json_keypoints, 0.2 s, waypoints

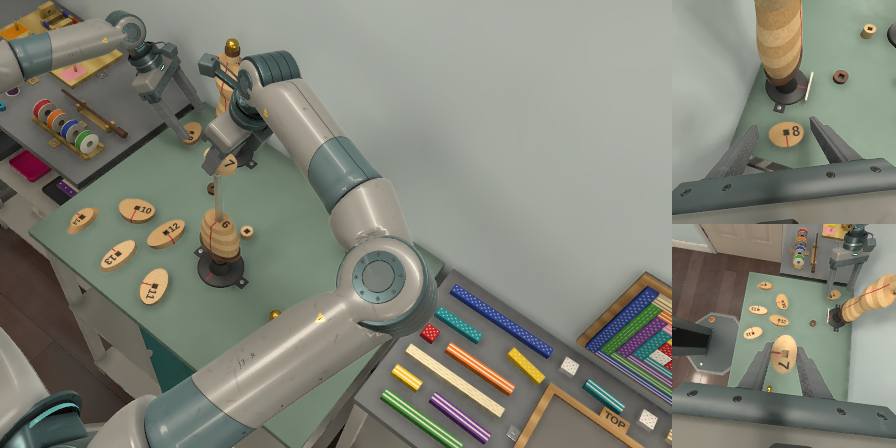R 565 6 355, -1 37 -93, 100 1 0, 42. L 787 319 56, 20 -47 -86, -92 -40 0, 90. Base. Camera 51 -503 1199, 52 27 -81, 60 -79 13
{"right": {"points": [565.7, -38.3, 466.0, 534.2, 6.0, 354.7, 595.9, 6.8, 354.7]}, "left": {"points": [762.6, 375.9, 159.0, 736.5, 297.3, 56.3, 837.2, 341.0, 56.0]}, "base": [0.0, 0.0, 0.000]}

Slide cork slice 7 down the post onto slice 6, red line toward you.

{"right": {"points": [559.2, -35.6, 464.6, 533.0, 8.9, 353.4, 583.0, 9.7, 353.2]}, "left": {"points": [762.7, 375.8, 159.3, 736.6, 297.2, 56.6, 837.3, 340.9, 56.2]}, "base": [0.0, -0.1, 0.000]}
